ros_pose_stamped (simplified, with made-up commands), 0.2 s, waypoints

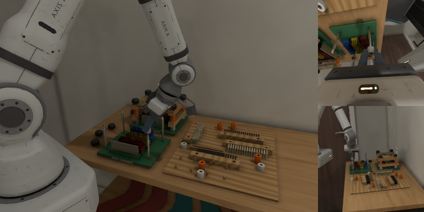R 421 5 141, -19 46 -87, -95 -32 4, 19. Camera -41 -498 491, 66 65 -38, 69 -72 -2
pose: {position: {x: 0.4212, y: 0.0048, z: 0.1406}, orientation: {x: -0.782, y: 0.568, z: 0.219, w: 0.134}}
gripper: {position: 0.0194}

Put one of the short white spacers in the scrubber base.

pose: {position: {x: 0.4220, y: 0.0051, z: 0.1343}, orientation: {x: -0.782, y: 0.568, z: 0.219, w: 0.134}}
gripper: {position: 0.0004}
